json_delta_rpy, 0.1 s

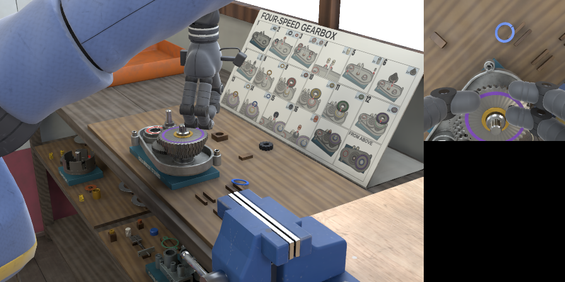R 581 -192 140, 0 0 -100, -94 -35 0, 27, tips 0 -26 159, 15 24 160, -15 23 160. Base. Camera -299 -922 597, 71 58 -40, 62 -78 -2

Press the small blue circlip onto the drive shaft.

{"arm": {"position": {"x": 6.1, "y": -11.5, "z": -15.4}, "rotation": {"roll": -0.2, "pitch": 0.1, "yaw": 5.9}, "grip": 0.16, "thumb": {"thumb_x": 0.0, "thumb_y": -0.9, "thumb_z": 0.0}}}
